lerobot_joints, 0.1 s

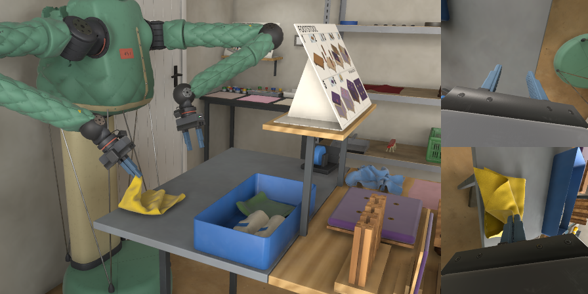R joints 44 94 -88 142 7 -36 -20, 470 -397 899, 64 22 -74, 69 26 67, 2. L joints 93 20 -123 135 -135 70 29, 480 -47 910, 34 -14 -93, -93 12 -35, 53. Torso joints 763. Base. Camera 1311 -1423 1385, -44 85 -28, 88 47 2
{"right_j1.pos": 43.9, "right_j2.pos": 93.6, "right_j3.pos": -88.4, "right_j4.pos": 141.6, "right_j5.pos": 7.4, "right_j6.pos": -35.8, "right_j7.pos": -20.3, "right_grip.pos": 2, "left_j1.pos": 93.4, "left_j2.pos": 19.9, "left_j3.pos": -122.8, "left_j4.pos": 135.1, "left_j5.pos": -134.6, "left_j6.pos": 69.8, "left_j7.pos": 29.3, "left_grip.pos": 48, "t1.pos": 763.0, "forward.pos": 0.0, "left.pos": 0.0, "turn_left.pos": 0.0}

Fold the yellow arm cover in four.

{"right_j1.pos": 52.0, "right_j2.pos": 97.1, "right_j3.pos": -93.7, "right_j4.pos": 140.2, "right_j5.pos": 20.3, "right_j6.pos": -27.4, "right_j7.pos": -36.8, "right_grip.pos": 0, "left_j1.pos": 92.4, "left_j2.pos": 16.9, "left_j3.pos": -121.7, "left_j4.pos": 134.3, "left_j5.pos": -137.5, "left_j6.pos": 69.8, "left_j7.pos": 29.5, "left_grip.pos": 45, "t1.pos": 761.2, "forward.pos": 0.0, "left.pos": 0.0, "turn_left.pos": 0.0}
